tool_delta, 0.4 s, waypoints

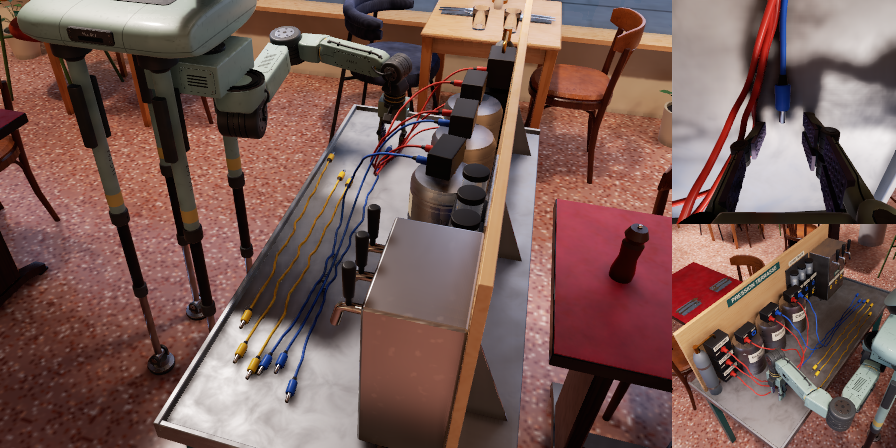R 167 900 1570, 1 99 12, -95 -3 32, 47. Base. Camera 922, 0 62 79, 100 0 0

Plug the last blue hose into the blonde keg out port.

R508500500500500500478 B500500500
